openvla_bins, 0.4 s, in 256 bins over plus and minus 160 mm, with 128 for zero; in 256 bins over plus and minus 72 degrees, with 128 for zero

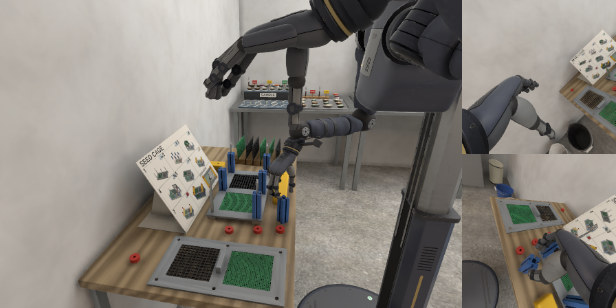R 185 133 992, 13 96 26, -85 24 -47, 48, tips 15 15 125, 24 78 126, 6 78 125, -10 40 66, -21 39 59. L 36 -70 400, -23 82 52, 84 44 -32, 96, tips 15 12 123, 21 -106 124, 4 -106 125, -13 -107 122, -28 -104 102. Base. Camera 647, -3 -92 -40

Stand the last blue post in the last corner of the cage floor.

128 131 130 128 128 128 122 129 130 128 128 126 128 128 126 128 128 128 128 128 128 128 128 128 128 128 128 128 255 128 128 128 128 128 128 128 128 128 128 128 128 128 128 128 128 128 128
